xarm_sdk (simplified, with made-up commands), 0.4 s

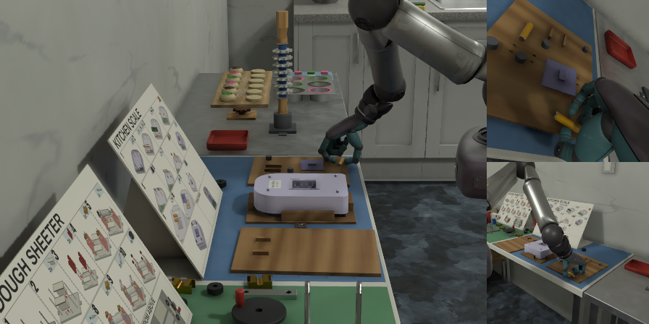R 451 -136 4, 0 0 -100, 100 2 0, 9, tips 18 29 107, 18 64 108, 6 43 74, -10 40 66, -22 39 60. Base. Camera 60 1636 641, 33 -89 -33, -94 -34 -2
arm.set_servo_cartesian([451.4, -136.2, 3.9, 179.8, 0.0, 91.2])
arm.set_gripper_position(84)
arm.move_thumb(17.6, 29.3, 106.5)
arm.move_index(17.6, 64.4, 107.6)
arm.move_middle(6.0, 43.3, 74.3)
arm.move_ring(-9.9, 40.1, 66.0)
arm.move_little(-21.7, 39.1, 59.6)
base.move(0.0, 0.0, 0.0)

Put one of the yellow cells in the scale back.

arm.set_servo_cartesian([450.8, -136.5, 3.2, 179.6, 0.1, 91.2])
arm.set_gripper_position(23)
arm.move_thumb(17.6, 34.4, 106.5)
arm.move_index(18.6, 59.5, 107.6)
arm.move_middle(6.4, 43.3, 74.1)
arm.move_ring(-10.7, 40.1, 66.1)
arm.move_little(-21.0, 39.1, 59.5)
